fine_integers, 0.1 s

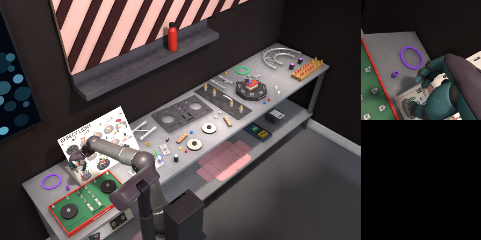R 585 144 176, 2 1 -100, 81 59 3, 32, tips 15 23 124, 24 70 125, 6 70 125, -10 40 66, -21 39 60. Base. Camera -675 515 1588, 56 -49 -67, -66 -75 -1
58539,14421,17557,14180,27899,353,3190,1528,2345,12387,2411,7036,12526,604,7035,12521,-977,4032,6581,-2104,3872,5975,0,0,0

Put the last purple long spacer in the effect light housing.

58554,14414,17547,14180,27902,362,3176,1543,2309,12391,2413,7029,12528,603,7078,12525,-981,4043,6591,-2076,3863,5970,121,2131,0
